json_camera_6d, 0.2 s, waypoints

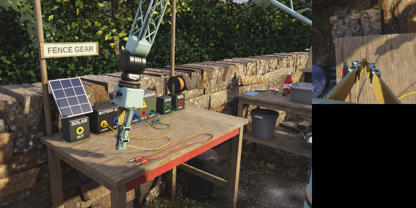R -147 164 1149, -16 98 15, -56 -21 80, 13. Base. Camera 514, 1 -97 -25
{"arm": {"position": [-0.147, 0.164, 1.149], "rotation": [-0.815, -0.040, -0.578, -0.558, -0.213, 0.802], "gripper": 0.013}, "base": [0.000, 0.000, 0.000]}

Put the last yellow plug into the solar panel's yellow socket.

{"arm": {"position": [-0.176, 0.138, 1.168], "rotation": [-0.922, -0.088, -0.376, -0.348, -0.236, 0.907], "gripper": 0.000}, "base": [0.000, 0.000, 0.000]}
